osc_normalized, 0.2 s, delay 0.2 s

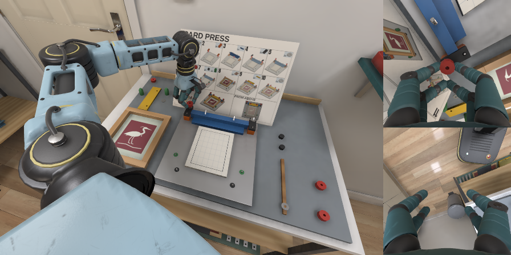R 336 -324 153, 0 0 -100, -13 99 0, 70, tips 19 -43 131, 19 43 131, -19 43 131, -19 -43 131. L 448 452 76, 0 0 -100, -100 3 0, 19, tips 19 18 130, 19 -17 130, -19 -5 127, -19 5 127. Base. Head 47 50. Camera 105 57 534, 44 47 -77, 73 -68 0

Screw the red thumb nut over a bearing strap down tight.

[0.000, 0.000, 0.000, 0.000, 0.000, 0.000, -0.25, 0.000, 0.000, 0.000, 0.000, 0.000, 0.000, 0.000, 0.000, 0.000, 0.000, 0.000, 0.000, -0.028, -0.005, 0.001, 0.001, 0.000, 0.338, 0.63, 0.000, 0.084, 0.026, -0.003, -0.123, 0.047, 0.000, -0.082, 0.038, 0.000, 0.080, 0.039, 0.000, 0.000, 0.000, 0.000, 0.000]
